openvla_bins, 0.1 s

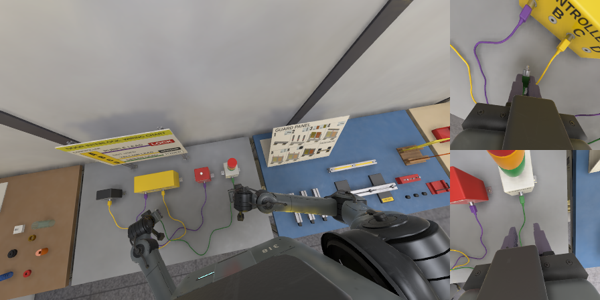R 61 207 763, -4 10 99, 98 -18 5, 36. L -368 347 807, -14 13 98, 82 -54 19, 14. Base. Camera 1761, 0 -31 -95

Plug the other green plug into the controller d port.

128 128 128 128 128 128 98 142 115 134 128 133 140 0 128 128 128
